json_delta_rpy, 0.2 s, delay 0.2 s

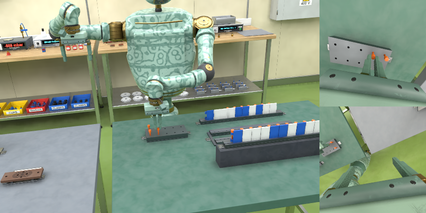R 383 -370 1239, 0 0 -100, 0 -100 0, 110. L 474 -5 916, 1 0 -100, 19 -98 0, 10. Camera 1748 114 1590, -91 -7 -41, -6 100 -6

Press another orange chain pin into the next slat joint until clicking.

{"left": {"position": {"x": -6.7, "y": 12.4, "z": 28.1}, "grip": 0.00}}
